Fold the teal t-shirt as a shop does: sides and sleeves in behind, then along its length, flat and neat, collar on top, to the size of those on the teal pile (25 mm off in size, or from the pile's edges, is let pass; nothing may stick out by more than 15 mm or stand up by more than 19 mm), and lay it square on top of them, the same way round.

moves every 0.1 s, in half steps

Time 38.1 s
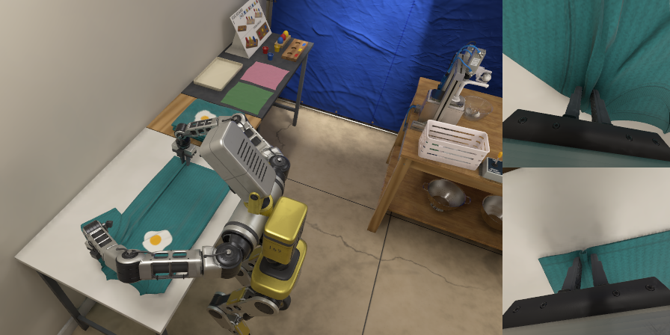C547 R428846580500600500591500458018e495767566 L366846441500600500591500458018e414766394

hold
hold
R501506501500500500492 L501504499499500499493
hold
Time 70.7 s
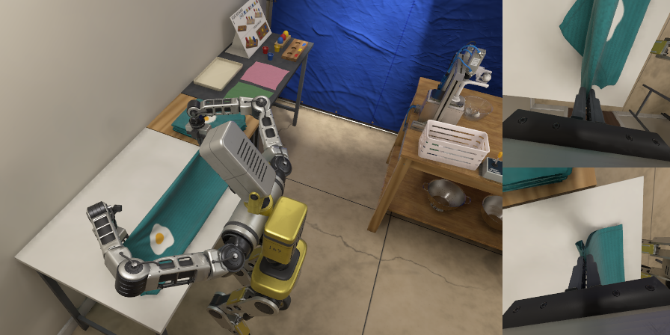C547 R453807569514599494590485459004e518748572 L389807430513599494590486459004e423745374

R490518505 L490518505498500496500
R490520505499500499500 L490520505
R490522505 L490522505499500499500
R489524506500500497500 L489522503499500499500
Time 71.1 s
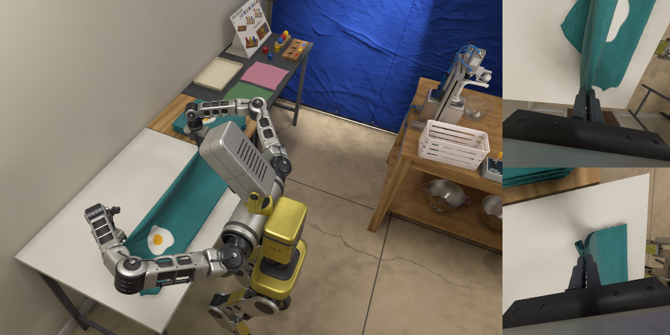C547 R451811570515599493590484459004e515749572 L387811430515599493590483459004e421747376

R489524506500500497500 L487524505
R486526506 L486526506
R486526506 L486528506
R486528506 L486528506
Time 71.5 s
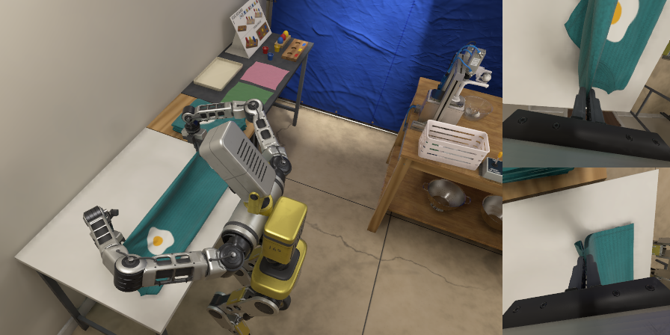C547 R448817571516598493590483459004e511751571 L384817432516599493590483459004e420750379

R486530506 L488530507
R485532508 L485532508
R485532508 L485532508
R483532509 L482532508
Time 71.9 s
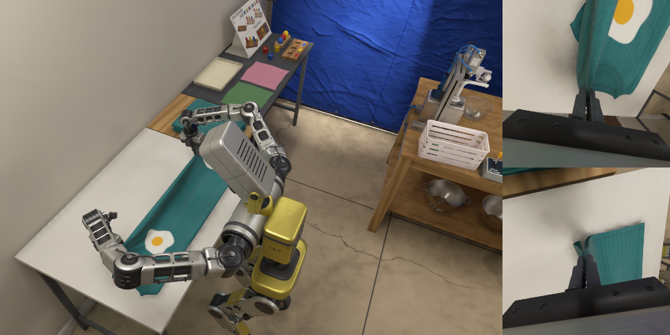C547 R445823573516598493590483459004e507754570 L381823433516599493590483459004e418753383

R480530509 L482530508
R479530511 L480530509
R478530509501500501500 L478528512
R475528512502500504500 L475528512501500501500
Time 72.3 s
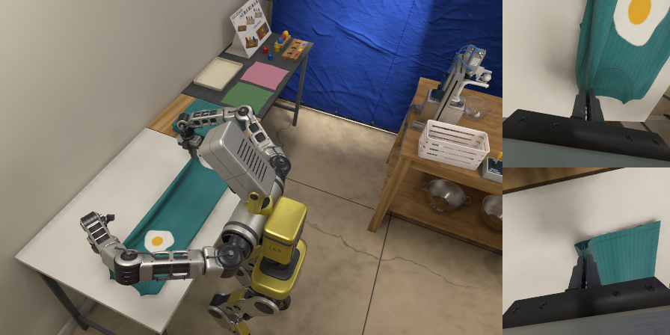C547 R440830575515599493590483459004e502758569 L376830436515599493590483459004e416757388

R472526512502500504500 L472528512502500504500
R472526512502500504500 L472526512503500506500
R472524512503500506500 L471524514503500506500
R472522515503500506500 L472522512503500506500
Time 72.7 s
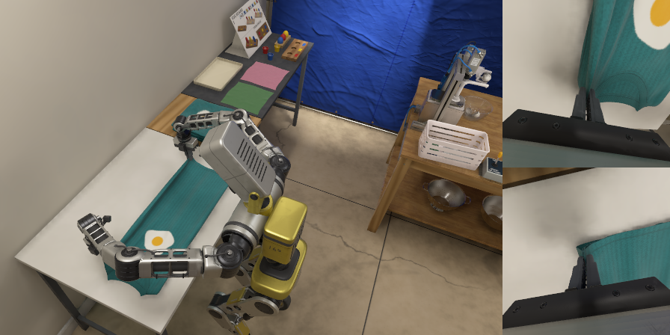C547 R434835577512599495590487459004e496762567 L370835438512599495590487459004e415761393

R471520514503500506500 L471520514503500506500
R471518514503500506500 L469518512502500507500
R472516512503500506500 L472516512
R472514512503500506500 L472514512502500504500
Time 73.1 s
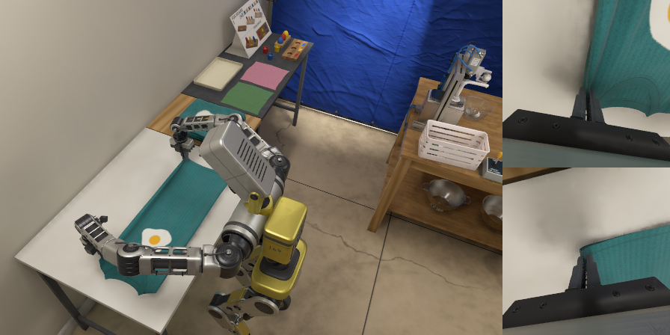C547 R428839580508600496591491459004e491766564 L364839441509600496590491458004e414765398

R474514514503500506500 L474514514503500506500
R472512512503500506500 L474512514503500506500
R472510512503500506500 L473510511503500506500
R474508514503500506500 L473508511503500506500
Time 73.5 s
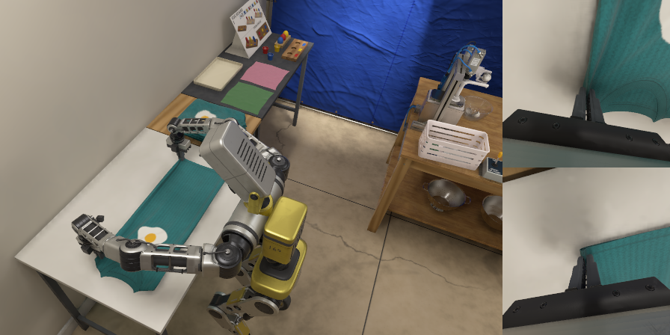C547 R422841583504600498591495458004e486769560 L359841443505600498591495458004e414769404

R476508511503500506500 L476508511502500507500
R478506509 L478506512
R479506511502500504500 L479506511502500504500
R480506509502500504500 L480506509502500504500
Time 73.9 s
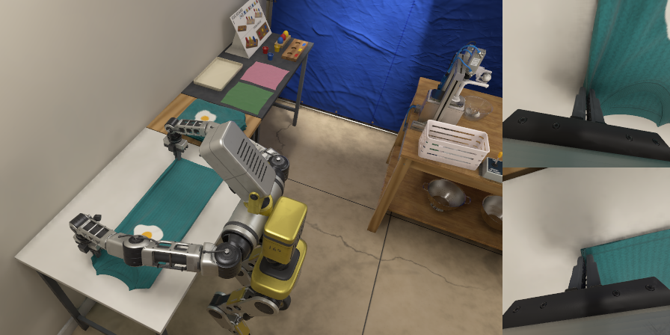C547 R417843585501600499591499458004e481773555 L354843446502600500591498458004e414772410

R485504508502500504500 L483504506502500504500
R490502505 L490502505
hold
hold
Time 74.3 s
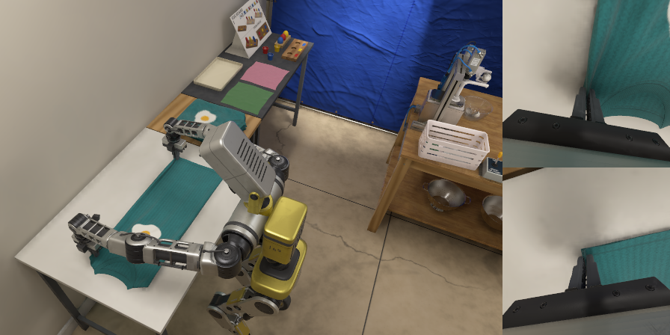C547 R416843586500600500591500459004e478775552 L352843447500600500591500458004e415774414

hold
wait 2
R500500500500500500512 L500500500500500500512
hold
L500498500
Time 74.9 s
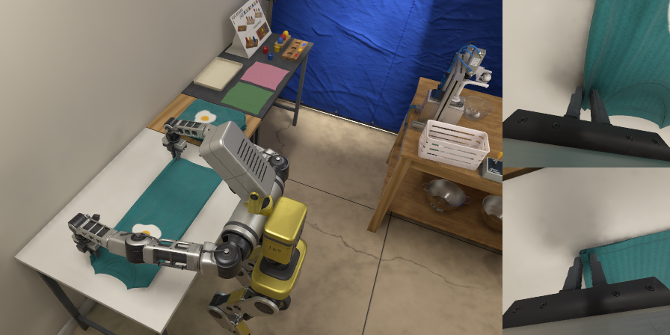C547 R416843586500600500591500459016e478775552 L352843447500600500591500458016e415774414

R500498500
hold
hold
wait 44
R500500500500500500518 L500500500500500500518
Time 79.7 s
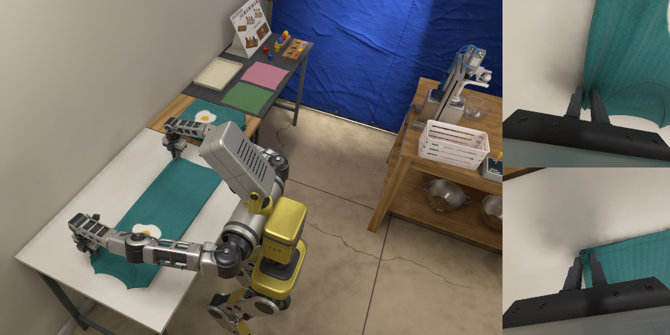C547 R416843586500600500591500459016e478775552 L352843447500600500591500458016e415774414

R500498500 L500498500
R500494500500500500534 L500494500500500500536
R500492500 L499490499
R500488500500500500514 L500488500500500500514
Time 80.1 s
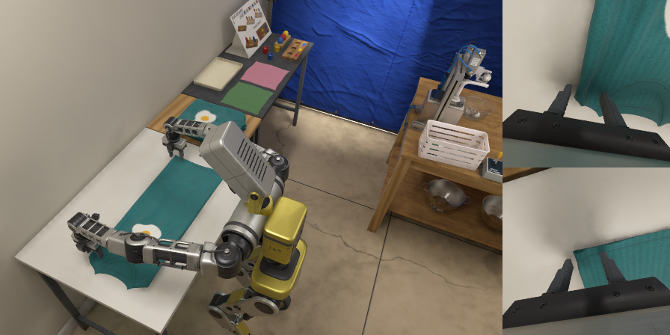C547 R416842586500600500591500458064e479774552 L352842446500600500591500458064e415773413

R500486500 L500486500
R500480500500500500504 L500482500500500500503
R501468499 L501468499
R506456497 L506454500
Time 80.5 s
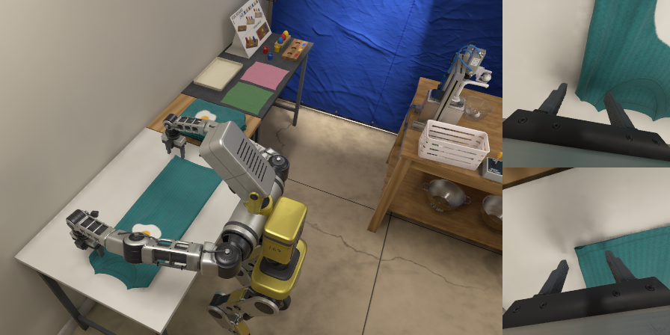C547 R416836586500600500591500458070e480771554 L352836446500600500591500458069e414770412

R507454493500506500500 L507454501500506500500
R508460491500512500500 L510460504500512500500
R509466487500516500500e520462516 L510466507500516500500e501468487
R512468481500518500500e525460518 L514468511500518500500
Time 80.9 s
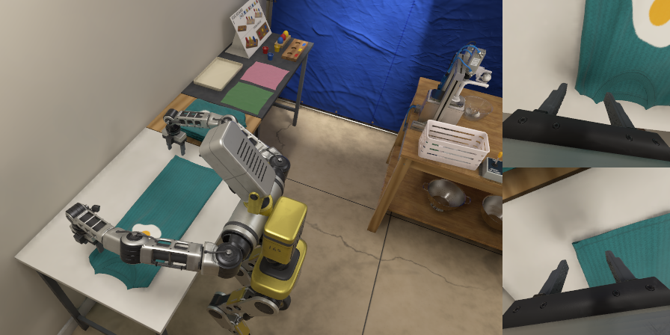C547 R418828583500600500587500451070e484764558 L355828447500600500587500450069e414763408

R515472475500520500500e529466519 L518472516500518500500
R515478473500518500500 L519478521500518500500
R517482470499518499500 L521482525500518500500
R520486467499518499500 L522488526501518499500
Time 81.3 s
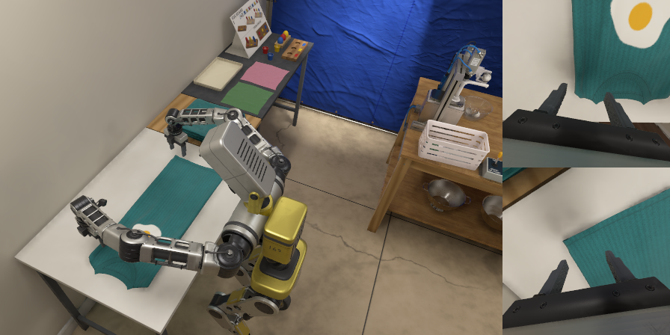C547 R421823577500600500579500439070e490757562 L359823452500600500579500439069e415759407

R513494477500512500500 L516494518501512499500
hold
hold
R500500500
hold
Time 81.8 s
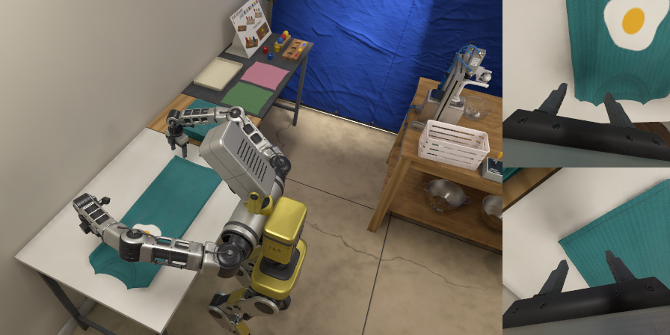C547 R422823575500600500577500436070e493755563 L360823454500600501577500436069e415758407

B508500500
B522500500
B535500500
B537500500
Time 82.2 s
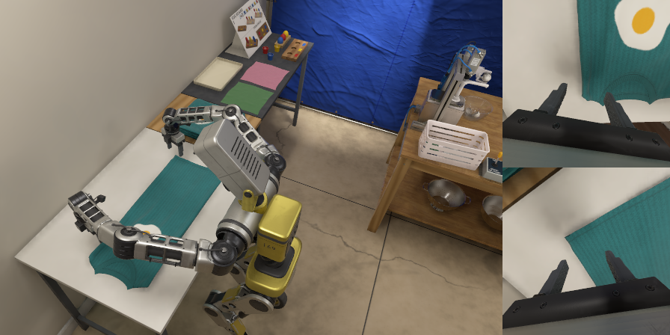C547 R415823578500600500577500436070e486755567 L353823457500600501577500436069e407758410

B527500500
B511500500
hold
hold
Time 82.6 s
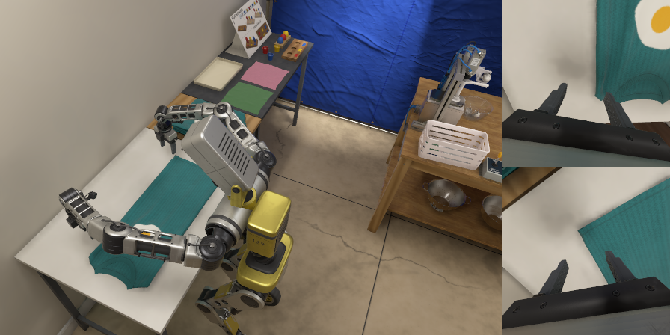C547 R409823581500600500577500436070e479755569 L347823460501600501577500436069e401758413

hold
hold
hold
R508500486500506500500 L506500505500506500500
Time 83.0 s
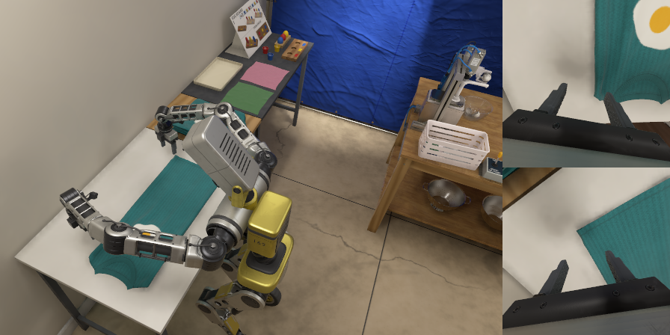C547 R409823581500600500577500436070e479755569 L347823460500600501577500436069e401758413

R513500471500512500500 L512500514500512500500
R519500463500516500500 L515500519500516500500
R520500458500516500500 L516500521500516500500
R521502454500518500500 L518502522500518500500
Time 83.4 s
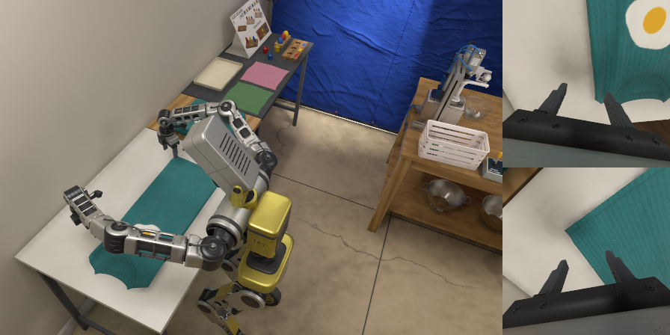C547 R413823574500600500570500429070e483753571 L350823463501600500570500429069e401758414

R522500450500520500500 L521500525500520500500
R524500445500522500500 L522500529500522500500
R525500441499524499500 L524502530500524500500
R526502437499526499500 L524504533500526500500
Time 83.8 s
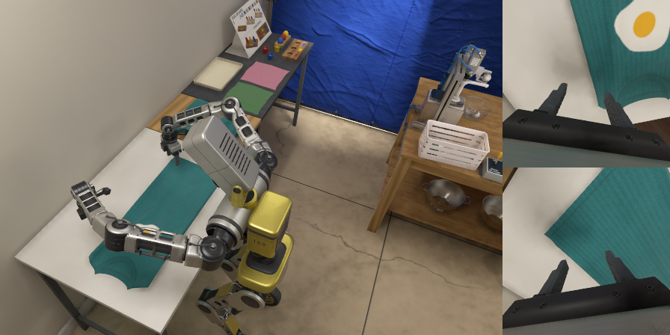C547 R418823562500600501558500418070e487750572 L354823469500600500558500418069e402757416

R526502437500526500500 L525504535500526500500
R526504434500528500500 L528504537500526500500
R526504431500530500500e498480493 L530504539500528500500
R526504428499530499500e495478490 L530506541500530500500
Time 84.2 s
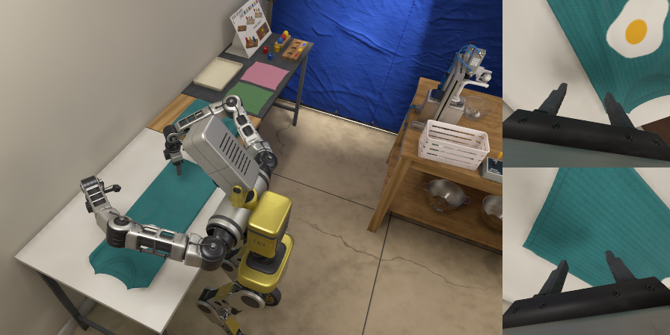C547 R423824548500600501540501408070e488747572 L360824477501600500540500408069e402758419

R526504428497530500500 L530506541500530500500
R526506428499530499500 L531508543500530500500
R525506427500530500500 L531508546500530500500
R523506426500530500500 L531508546500530500500
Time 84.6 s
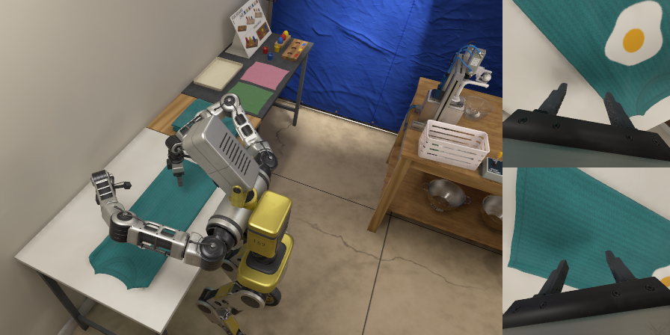C547 R429825533500600500519500402070e485743569 L367825486500600500519500402069e403759425

R523508429500530500500 L530508544501528501500
R522508430499530499500 L528510546501528501500
R520508431497528500500e472484471 L528510546500528500500
R519508436500528500500 L528510543500528500500
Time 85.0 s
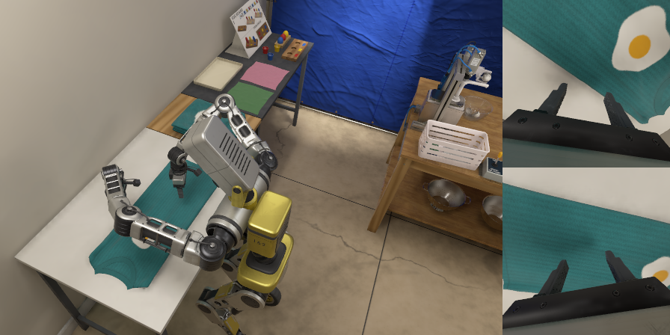C547 R433827518500600500497500400070e479740564 L373827496500600500498500400069e405760432

R518510437500528500500 L527510542500526500500
R516512439500526500500 L525514540500526500500
R515518443500524500500 L525518540500524500500
R512526446499522501500 L524524539500522500500
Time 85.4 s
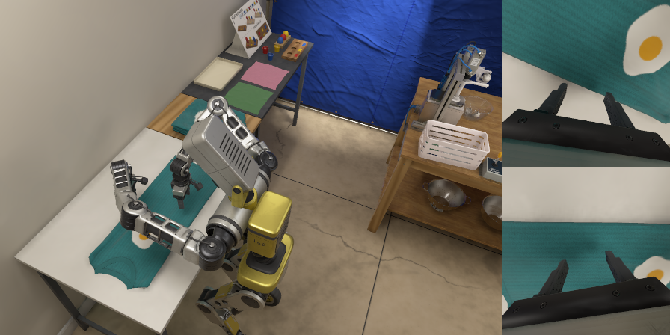C547 R437829505500600501478501402070e472738556 L378830505500600500478500402069e408763440

R511532450497520500500 L522528537500522500500
R510534454499520499500 L521532536500520500500
R510534457500518500500 L518532533501518501500
R507532463500516500500 L517528529501516501500
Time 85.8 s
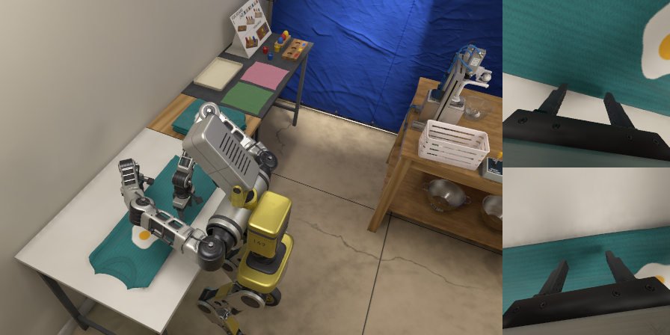C547 R439836495500600500464500407070e464740548 L383837512500600500464500407069e412768448

R506528467500512500500 L513524524500512500500
R504516481500508500500 L508514515500508500500
hold
hold
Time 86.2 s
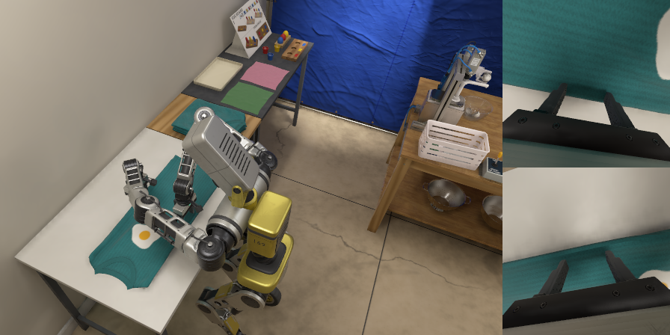C547 R440840490500600500458500409070e461742544 L385840516500600500458500409069e415771451

L500500500
hold
hold
R497500500
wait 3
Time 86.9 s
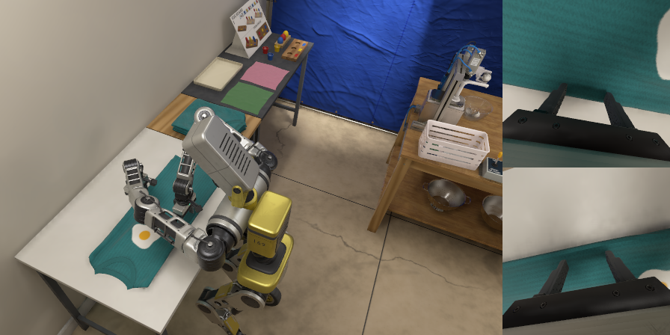C547 R440840491500600500458500409070e461742545 L385840516500600500458500409069e415771451

R500504500 L500504500
R499510501 L499510501
R497514500 L499514501
R497516500 L496516502
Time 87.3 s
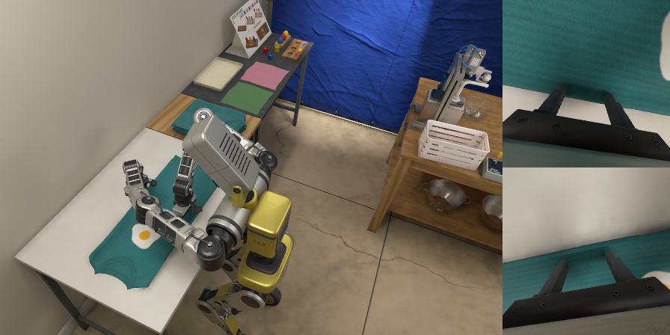C547 R439842490500600500458500409070e460743544 L385842516500600500458500409069e415772452

R496518502 L496518502
R497518503 L497518500
R499516501 L497516500
R497512500 L499512501
